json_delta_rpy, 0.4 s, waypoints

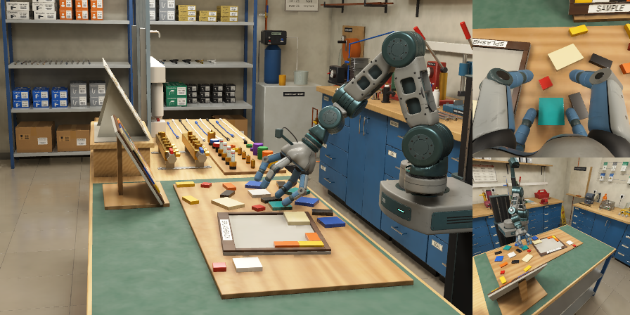R 515 -46 70, 64 -4 -76, -59 -67 -46, 95, tips 0 -57 157, 57 0 158, 0 56 158, -57 0 157. Base. Camera 1061 1698 563, -24 -95 -22, -97 24 1

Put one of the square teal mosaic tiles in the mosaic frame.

{"arm": {"position": {"x": -0.2, "y": 1.0, "z": -18.3}, "rotation": {"roll": 0.0, "pitch": 0.0, "yaw": -0.4}, "grip": 0.58, "thumb": {"thumb_x": 0.0, "thumb_y": 2.6, "thumb_z": 0.0}, "index": {"index_x": -2.7, "index_y": 0.0, "index_z": 0.0}, "middle": {"middle_x": 0.0, "middle_y": -2.3, "middle_z": 0.0}, "ring": {"ring_x": 2.7, "ring_y": 0.0, "ring_z": 0.0}}}
